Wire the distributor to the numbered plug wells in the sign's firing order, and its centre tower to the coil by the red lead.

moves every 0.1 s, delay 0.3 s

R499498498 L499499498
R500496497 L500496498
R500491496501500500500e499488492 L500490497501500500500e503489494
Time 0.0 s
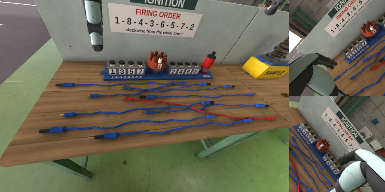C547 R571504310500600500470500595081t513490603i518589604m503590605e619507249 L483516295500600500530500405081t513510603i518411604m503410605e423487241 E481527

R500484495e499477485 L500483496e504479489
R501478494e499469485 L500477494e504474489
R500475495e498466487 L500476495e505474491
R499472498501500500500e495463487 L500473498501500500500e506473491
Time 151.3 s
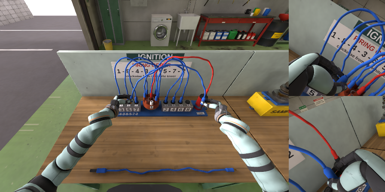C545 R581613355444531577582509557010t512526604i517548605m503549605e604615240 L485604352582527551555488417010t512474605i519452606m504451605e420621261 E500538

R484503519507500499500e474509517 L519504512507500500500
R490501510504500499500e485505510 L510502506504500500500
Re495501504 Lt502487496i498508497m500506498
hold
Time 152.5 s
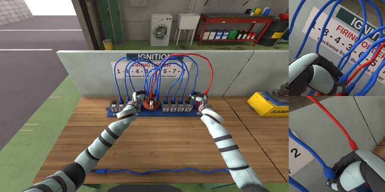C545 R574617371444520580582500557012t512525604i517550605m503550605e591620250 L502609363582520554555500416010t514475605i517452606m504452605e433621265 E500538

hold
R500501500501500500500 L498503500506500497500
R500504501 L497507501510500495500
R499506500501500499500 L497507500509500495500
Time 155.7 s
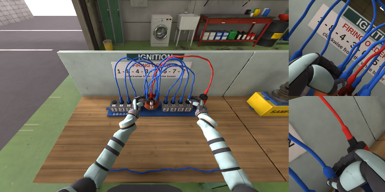C545 R573627372444519581582498557011t513526604i518550605m504550605e585623251 L501620364583504556556508417007t517470603i518450606m504450606e446626256 E500538

R499514500 L500506500
R499517500 L500502501
R499518500 L500500501
R498513500 L500498501499500500500
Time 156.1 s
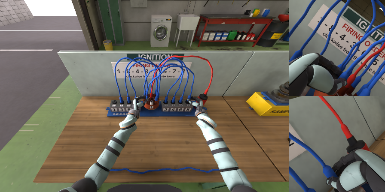C545 R573628373444518581582498557011t515527604i518550605m504551605e584624252 L502620364583504556556508417007t517469603i518449607m505449606e447626256 E500538

R498509499
R497508499
R498505499 L500499501
R499501499 L499498501
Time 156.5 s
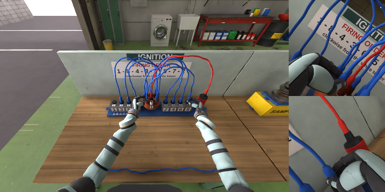C545 R573631372444518581582498557011t515527604i518550605m504551605e582624251 L501619364582505556556508417007t515469603i518449606m504450606e445626256 E500538

R499498499 L499497501
R499496499 L499497501
R499496499
hold
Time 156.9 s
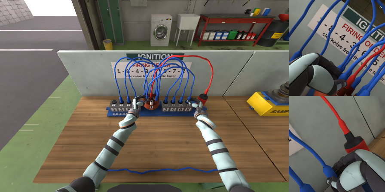C545 R573631372444519581582498557011t514527604i518550605m504551605e583624250 L501619364583505556556507417007t515470604i518450606m504450606e444626256 E500538

L499497500
hold
Rt506535481i499475487m500486493 Lt504465480i499526486m500513493
R499498499t502513496i500491497m500495498 L499498500t501487496i500509497m500505498
R499499499t500499500i500501500m501500500 Lt500501500i500499500m500499500
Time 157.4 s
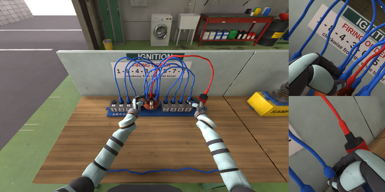C545 R573630371444520580582499557011t513527604i518550605m504551605e583624249 L501619363583506556556507417007t515471604i517450606m504451606e443626255 E500538

R500499498t500499500m501501500 L499499499t500501500
R501499496t500499500i500502500m501502500 L497498498t500501499i500498500m501498500
R506496490t500499500i500502500m500502500 L490496493t500501500i500498500m500498500
R512493481t500496499i500505499m500505499e518497484 L481493487t500504499i500494499m500495499e473502495
R517491472499499498500t500491500i500510499m500510499 L474490480500501502500t499509500i500491499m500490499
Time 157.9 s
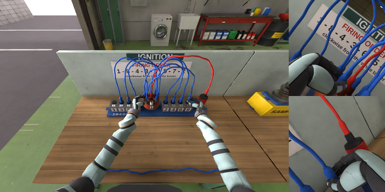C545 R573630371444519580582499557016t512524604i518553606m504553606e584624249 L501619363583505556556507417012t514473604i517448607m504449606e443626255 E500538

R521489465498498495500t500490501i500510500m500510500 L469489474499501505500t499513500i500487499m500486499
R523491460495495490500t500493501m500507500 L470491467496503511500m500489500
R524494457492491484500 L473494462494505518500i500494500
R522497459490489481500 L478498462493505522500t499503501
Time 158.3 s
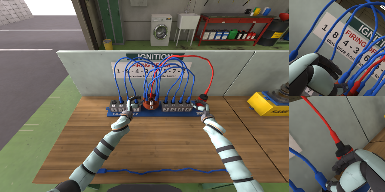C545 R580628361444522580581498558028t512519604i518559605m504559605e591622242 L492616357583508556555508417024t514479604i518442606m504442605e432626253 E500538

R519498463489489480500 L482500464492506523500e449472504
R517499468489489479500 L484503468492506524500e457470509
R515501472489489479500 L485505472492506524500
R513501474489489480500 L487506475492506524500
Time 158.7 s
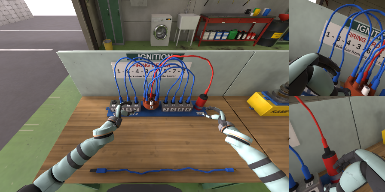C545 R590627344442545568571487569038t512514605i518564606m504564605e614608228 L481615341580535549547514413041t513487604i518434605m504434605e407620250 E500538

R512501475489489480500 L488508476492506524500
R511502477489489479500e517445509 L489509478492506524500
R510503479489490479500e512447514 L490509479492505524500
R510503480489490480500e507453515 L490510480492505524500
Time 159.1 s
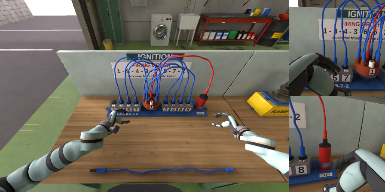C545 R597629330452572549553480582038t512514605i518564606m504564605e629584223 L475619328565567536533518407041t513488605i518434606m504434605e392608253 E500538

R509503479489489480500 L491511481492506524500e502493515
R508503479489489480500 L491511480492506524500e506497515
R508502479489489480500 L491510480492505523500e510501512
R509503478489490480500 L492511480492505523500e514507510
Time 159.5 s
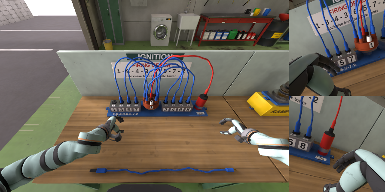C545 R602631320472591529532480593038t512514605i518564606m504564605e635561227 L469625318538590522519516403041t513488605i518434606m504434605e389603257 E500538

R509504478489490480500 L492512479492505524500e517510508
R508506476489490480500 L492513477492505523500
R507507475490491483500 L493514476493504520500
R504509476494494489500 L495514477495502512500
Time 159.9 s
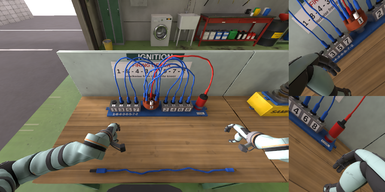C545 R608634311499599511512489599038t512514605i518564606m504564605e634547233 L465631309505600509507508401041t513488605i518434606m504434605e392604262 E500538

R500509479 L497511480498501505500
R499505487499500499500 L499506488
R499501495 L500502495
hold
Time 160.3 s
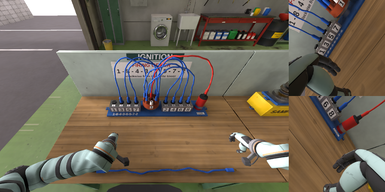C545 R611638300519598501499499600038t512514605i518564606m504564605e634543234 L462637299481598500500500400041t513488605i518434606m504434605e398610260 E500538

hold
B499501500
B492505500
B479512500
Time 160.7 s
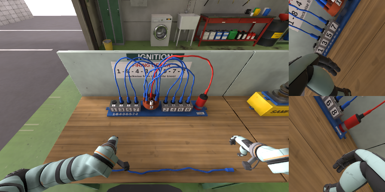C545 R611639298520598500499500600038t512514605i518564606m504564605e634543233 L462639297480598500500500400041t513488605i518434606m504434605e399611258 E500538

B468519500
B462523500
B463523500
B470518500
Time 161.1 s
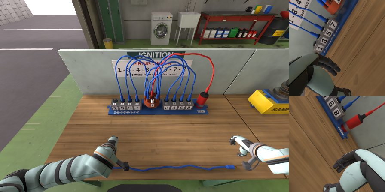C545 R610640297519598499499501600038t512514605i518564606m504564605e633542232 L461639295480598499500499400041t513488605i518434606m504434605e398611257 E500538

L502500505 B484509500
hold
hold
hold
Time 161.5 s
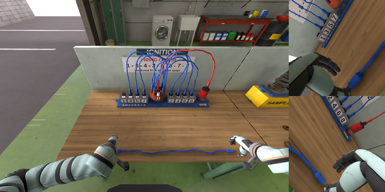C544 R612638300520598501499499600038t512514605i518564606m504564605e636543237 L463639298481598501500501400041t513488605i518434606m504434605e401612263 E500538

hold
hold
hold
hold
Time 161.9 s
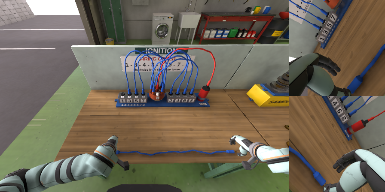C545 R611640298519598500499500600038t512514605i518564606m504564605e633543232 L461639296480598500500500400041t513488605i518434606m504434605e398611257 E500538

hold
hold
R499499499t500502500i500499500m500499500 L499500499t500498500i500501500m500501500
R499505499t500506500i500494500m500495500 L499506499t500494500i500505500m500505500
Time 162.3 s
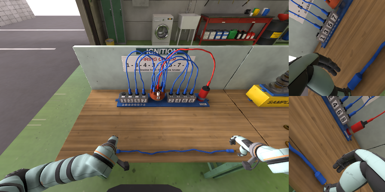C545 R611639298520598500499500600038t512514605i518564606m504564605e634543234 L462639297480598500500500400041t513488605i518434606m504434605e399612259 E500538

R499512501 L499512500
R499515502t500505500i500494500m500495500 L498516501t500494500i500506500m500505500
R499517502t500505500i500494500m500495500 L498518501500499500500t500495500i500506500m500505500
R499515501t500504500i500494500m500495500 L499516500t500495500i500506500m500505500
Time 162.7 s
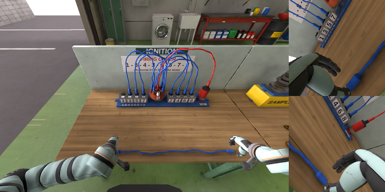C545 R611642298519598500499500600032t512517605i518561606m504562605e634545233 L462641297480598500500500400036t513485605i518436606m504436605e398611259 E500538

R499512500t500505500i500494500m500495500 L500513499t500495500i500506500m500505500e498497503
R500508499t500505500i500494500m500495500 L499509499t500494500i500506500m500505500
R499504499t500505500i500494500m500495500 L499505499t500495500i500506500m500505500
R499501499t500505500i500493500m500495500 Lt500494500i500506500m500505500
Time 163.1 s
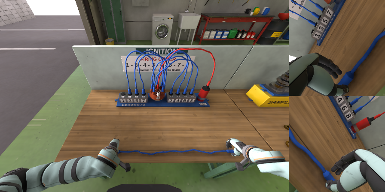C545 R611649299519598500499500600020t512522605i518554606m504556605e635556231 L462649298480598500501500400024t513479605i518443606m504442605e397610259 E500538

Rt500500499i500499500m499495500 L499500499t500499500i500501500m500505500
Ri500499499m499495500 Lt500496499i500504499m500501500
Rt501507498i500494498m500499499 Lt501489496i500508497m500502498
Rt501514497i500489497m500498499 Lt501483494i500511496m500504497
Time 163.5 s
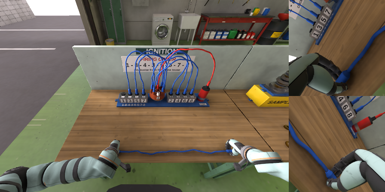C545 R611651300520598501499500600012t512525605i518549607m504551606e635559231 L462651298480598500501500400015t513475605i518448606m504447606e397610260 E500538

R499499498500500500500t502520494i499486495m501497497 L499498500t502482494i499512496m500505498
R499494500502502503500i499486495m500495497 L500493502501500496500m500505498
R500487504504504506500 L500487505501499492500
R500477508508507510500 L500481509502498488500t502485495
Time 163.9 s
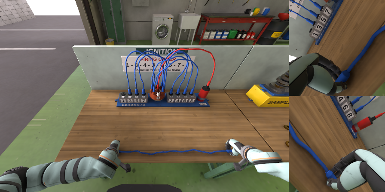C545 R611651300520598501499500600010t512526605i518548606m503550606e635559231 L461651298480598500501500400011t513473604i518449605m504448605e397609260 E500538

R500471511510510514500 L500476512502498484500
R500469513511512516500 L501474515503498482500e481478505
R499469515512512516500 L503474517503497481500
R499471518513512516500t502516495i499488495 L505475519503497481500
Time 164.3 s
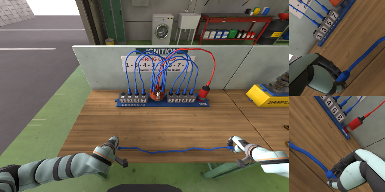C545 R611644303508599508508491599010t512526605i517548606m503549605e635555229 L462645301495600502503502400010t513471604i517450605m504449605e393606260 E500538

R499473519513512516500t502518494i499486494 L506476520503498480500
R499474518513512516500e500513488 L507478520503498480500
R498474518513513517500e500518487 L508479520503497481500
R497475519512513517500i500487495e499527486 L509480520503497481500
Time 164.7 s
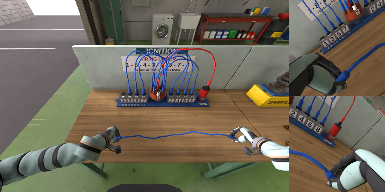C545 R610631311486595526530479593010t512526605i517548606m503549605e635549226 L465634309523597506508504400010t513471604i517450606m504449604e386597261 E500538

R497477519512512516500e498532489 L509481520503497480500
R497479518513512516500e496536492 L510482520503497480500
R496481518513512517500e494539495 L511483520503498480500
R496482517513512517500 L512485519504498480500
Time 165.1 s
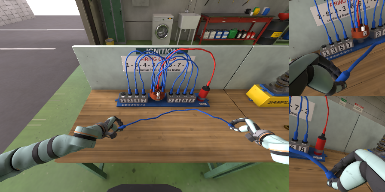C545 R609620321470583547554474580010t512526605i517548606m503549605e635556221 L470625319550586512514505401010t513471604i517450606m504449604e383594261 E500538

R496484517513512516500 L513487518504497481500
R495485517513512516500t503513496i500490496m501497499 L514488518503497481500
R494486516512512516500 L515489518503497480500
R494488516512512516500e473554509 L517491517503497480500e521523498
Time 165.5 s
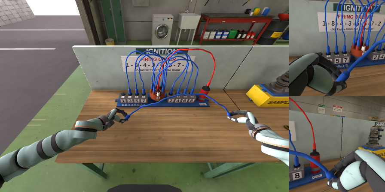C545 R607612330462563568574477563010t511526605i517548606m503549605e632573218 L476618329573566517519505402010t513471604i517450606m504449604e385597260 E500538

R494488516513513517500e466556512 L519491517503497481500e526524499
R492488516513513516500e460553517 L524490517503497481500e535527499
R490490515511511515500e454549519 L531492515503497482500e543528500
R488497509507507510500 L539498509502498488500e547526502
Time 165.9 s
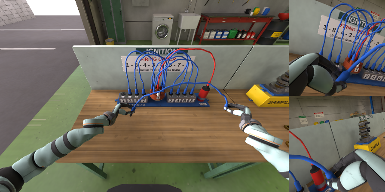C545 R605606338463539585589488544010t511526605i518548606m504550605e624595220 L484613337588541523524502403010t513472604i517450605m504449604e392606259 E500538

R488503503 L544503503501499495500e547520503
R490507499 L537506499e538514502
R493508498501500500500 L525506498e525508500
R496505498 L511504498
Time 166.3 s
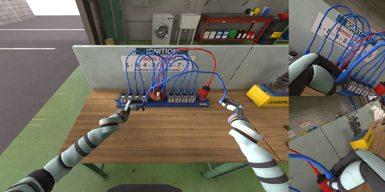C545 R601603344470521593595500531010t511526605i518548606m504550605e607615227 L500610343594520527528500404010t512472604i517450605m504449604e410617260 E500538

R498500499 L502500499
hold
L499499499
Li500512495m500503499
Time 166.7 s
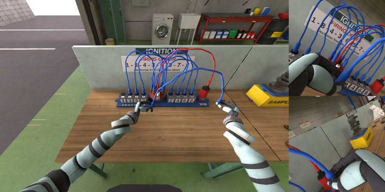C545 R598606344470520593595500530010t512526605i518548606m504550605e602617226 L509613344594520527528500404010t512472604i517450605m504449604e422621260 E500538

hold
L499498498
R500498498t504514496m500496498
hold
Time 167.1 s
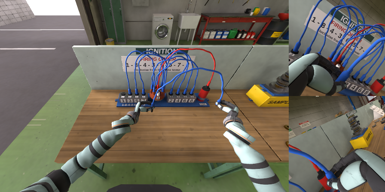C545 R598606344470520593595500530010t512526605i518548606m504550605e602617226 L509613344594520527528500404009t512472604i518450605m504449604e422621260 E500538

hold
hold
B500503500
B502512500
